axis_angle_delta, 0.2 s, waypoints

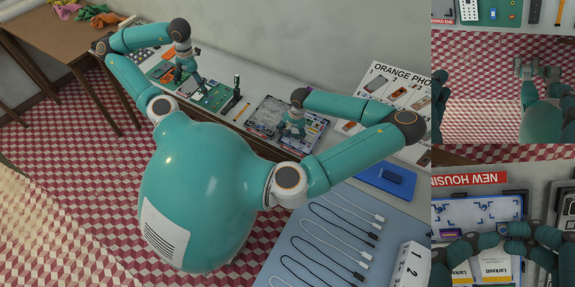R 423 -120 7, 7 0 -100, -1 100 0, 5, tips 0 -12 130, 12 12 132, -12 8 130. L 277 279 200, 0 0 -100, 0 -100 0, 126, tips 0 75 145, 12 -74 147, -12 -74 147. Base. Camera -213 -258 827, 42 38 -82, 59 -80 -6

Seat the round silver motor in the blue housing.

right position: 0.0 0.0 0.0; rotation: 0.16 -0.97 -0.20 0.5; gripper: 1.0; thumb: 0.0 -0.2 0.0; index: 0.0 0.1 -0.1; middle: 0.0 0.5 0.1
left position: 0.0 0.0 0.0
base: 0.0 0.0 0.0
